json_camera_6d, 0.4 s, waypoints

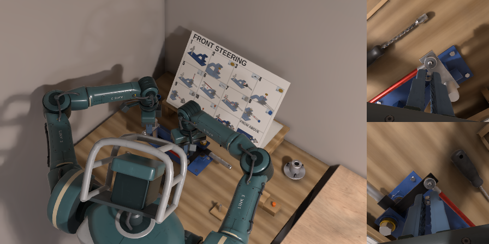R 15 106 1756, -2 66 75, -94 25 -24, 9. L -124 23 1831, -3 65 76, -2 -76 65, 9. Base. Camera 1533, 2 -65 -76
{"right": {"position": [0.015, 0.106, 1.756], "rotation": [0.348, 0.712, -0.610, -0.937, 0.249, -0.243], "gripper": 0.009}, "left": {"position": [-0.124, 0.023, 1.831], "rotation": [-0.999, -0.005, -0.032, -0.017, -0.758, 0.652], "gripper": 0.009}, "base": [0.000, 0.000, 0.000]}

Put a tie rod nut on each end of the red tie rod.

{"right": {"position": [0.009, 0.108, 1.761], "rotation": [0.346, 0.715, -0.607, -0.938, 0.247, -0.244], "gripper": 0.000}, "left": {"position": [-0.123, 0.022, 1.831], "rotation": [-0.999, -0.005, -0.033, -0.017, -0.758, 0.651], "gripper": 0.000}, "base": [0.000, 0.000, 0.000]}
